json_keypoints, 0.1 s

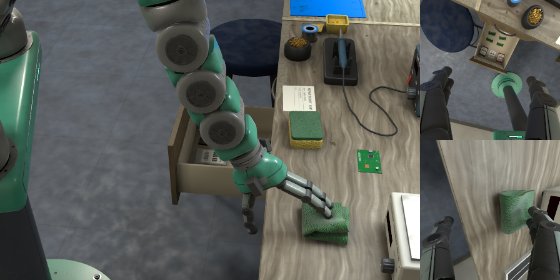R 611 -367 773, 46 -17 -87, 82 -30 49, 126, tips 0 -75 145, 12 74 146, -12 74 147. L 641 344 978, 0 0 -100, 2 -100 0, 126, tips 0 75 145, 12 -74 147, -12 -74 147. Camera 364 -1091 1553, 12 77 -62, 99 -16 -2
{"right": {"points": [555.8, -346.8, 877.0, 551.8, -345.7, 736.5, 671.2, -389.1, 808.8], "thumb": [0.0, -75.0, 145.3], "index": [11.5, 74.0, 146.4], "middle": [-11.5, 74.1, 146.7]}, "left": {"points": [640.8, 343.7, 1097.6, 642.6, 270.7, 977.6, 639.1, 416.8, 977.6], "thumb": [0.0, 75.2, 145.4], "index": [11.5, -74.1, 146.5], "middle": [-11.5, -74.1, 146.5]}}

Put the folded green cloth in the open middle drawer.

{"right": {"points": [558.9, -347.7, 862.3, 555.3, -346.7, 721.8, 674.4, -390.0, 794.5], "thumb": [0.0, -74.2, 145.3], "index": [11.5, 73.3, 146.5], "middle": [-11.5, 73.3, 146.8]}, "left": {"points": [640.9, 343.7, 1097.6, 642.7, 270.7, 977.6, 639.2, 416.8, 977.6]}}
